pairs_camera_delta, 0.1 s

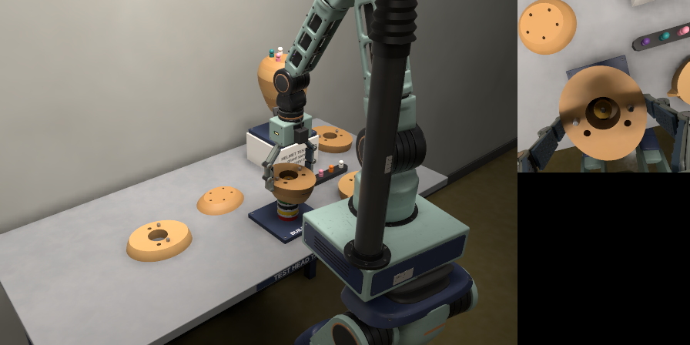R 83 18 1387, 1 86 51, 79 -32 53, 126. Base. Camera 851, -1 -86 -50

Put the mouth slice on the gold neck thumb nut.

grip=+12 | base forward=+0 left=+0 turn_left=+0.0
